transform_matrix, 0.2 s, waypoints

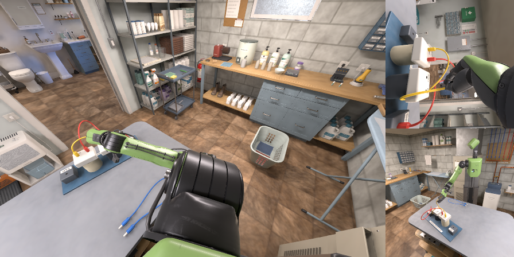R 607 -412 215, 45 -67 -60, 89 34 29, 0, tips 15 41 124, 24 51 126, 6 52 125, -10 40 66. Base. Head -77 44. Camera 67 -81 696, 16 -70 -69, -98 -22 0
matrix: -0.014 0.894 0.448 0.607 0.663 0.344 -0.665 -0.412 -0.749 0.288 -0.597 0.215; gripper: 0.000; thumb: 0.015 0.041 0.124; index: 0.024 0.051 0.126; middle: 0.006 0.052 0.125; ring: -0.010 0.040 0.066
base: 0.000 0.000 0.000
head: -1.352 0.768

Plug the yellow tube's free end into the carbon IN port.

matrix: -0.016 0.880 0.475 0.609 0.644 0.372 -0.668 -0.415 -0.765 0.295 -0.573 0.217; thumb: 0.015 0.046 0.124; index: 0.024 0.047 0.124; middle: 0.006 0.047 0.125
base: 0.000 0.000 0.001
head: -1.347 0.768
